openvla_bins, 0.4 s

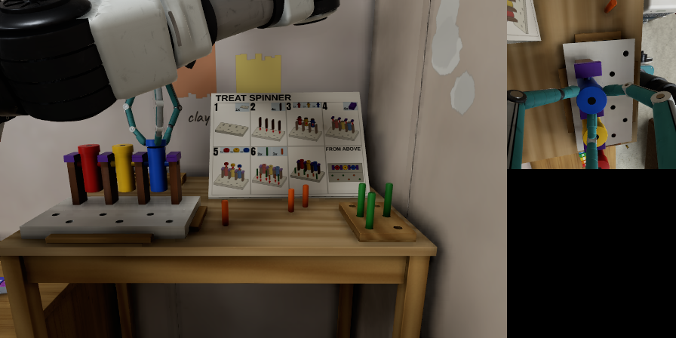R -217 -63 748, 0 100 9, -58 7 -81, 37, tips 0 -25 198, 22 13 199, -21 13 199. Camera 287, -1 -97 -24

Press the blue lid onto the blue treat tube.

128 131 126 154 128 128 33 128 128 128 128 128 128 128 128 128
